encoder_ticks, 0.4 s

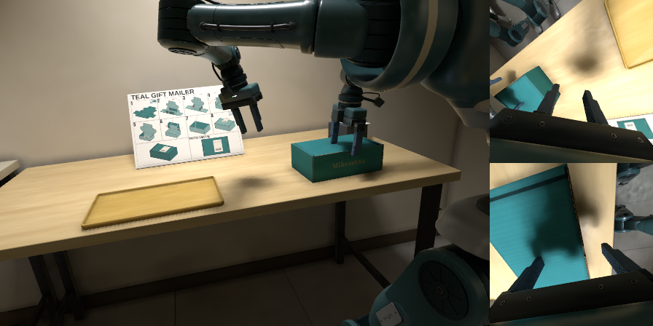R joints 89 6 -107 85 89 -67 -13, 442 55 94, 4 9 -100, -100 -4 -4, 109. L joints 105 63 -115 91 111 -72 -20, 481 331 175, 1 -26 -97, 67 72 -18, 45. Torso joints 405. Base. Camera -390 519 380, 93 -17 -33, -21 -97 -8
3061,2112,828,3012,3064,1281,1900,109,3245,2759,737,3081,3308,1234,1826,45,405,0,0,2048

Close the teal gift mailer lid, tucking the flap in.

3104,2155,862,3070,3091,1238,1903,110,3246,2759,737,3081,3308,1233,1826,45,405,0,0,2048
